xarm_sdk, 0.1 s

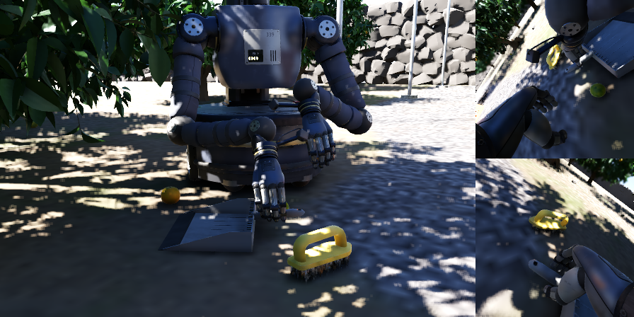R 555 -71 53, 4 13 -99, 97 -24 0, 38, tips 15 20 124, 21 74 126, 4 73 126, -13 73 122, -27 75 109. L 400 79 140, 3 14 -99, -98 18 0, 52, tips 15 -14 124, 21 -80 125, 4 -81 126, -12 -81 122, -28 -83 109. Camera 1510 -369 409, -96 19 -21, 20 98 -1
right.set_servo_cartesian([554.7, -71.5, 52.6, 179.8, -8.0, 76.1])
right.set_gripper_position(339)
right.move_thumb(14.7, 19.9, 124.5)
right.move_index(21.1, 73.5, 125.7)
right.move_middle(4.0, 73.0, 125.5)
right.move_ring(-12.7, 73.4, 121.6)
right.move_little(-27.1, 75.4, 109.3)
left.set_servo_cartesian([400.3, 79.4, 140.4, -180.0, 8.2, -100.1])
left.set_gripper_position(457)
left.move_thumb(15.3, -13.8, 124.1)
left.move_index(21.0, -80.4, 125.4)
left.move_middle(4.1, -80.6, 125.6)
left.move_ring(-12.4, -80.8, 121.6)
left.move_little(-27.7, -82.9, 109.1)

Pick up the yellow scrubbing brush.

right.set_servo_cartesian([554.7, -71.4, 52.7, 179.8, -8.0, 76.1])
right.set_gripper_position(359)
right.move_thumb(14.8, 18.7, 124.5)
right.move_index(21.1, 74.7, 125.7)
right.move_middle(4.0, 73.9, 125.5)
right.move_ring(-12.7, 74.6, 121.6)
right.move_little(-27.2, 76.8, 109.2)
left.set_gripper_position(458)
left.move_thumb(15.4, -13.6, 124.1)
left.move_index(20.9, -80.5, 125.4)
left.move_middle(4.1, -80.5, 125.6)
left.move_ring(-12.5, -80.6, 121.6)
left.move_little(-27.8, -82.7, 109.1)
